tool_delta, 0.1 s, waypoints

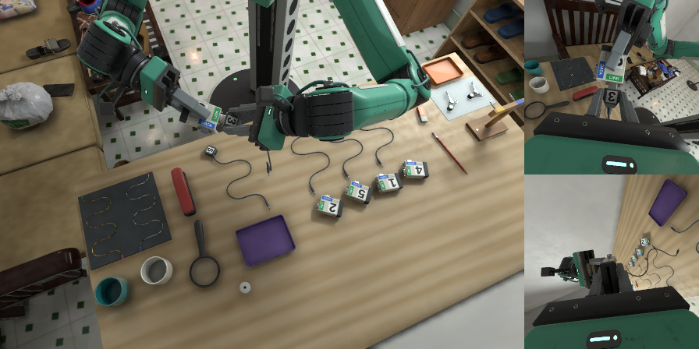R -113 494 331, 82 39 -42, -34 92 20, 21. L -52 508 328, -80 54 27, 24 -13 96, 30. Camera 869, 1 92 38, 100 -1 0

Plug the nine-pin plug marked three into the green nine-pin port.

R499501502500500500479 L515502513500500501490
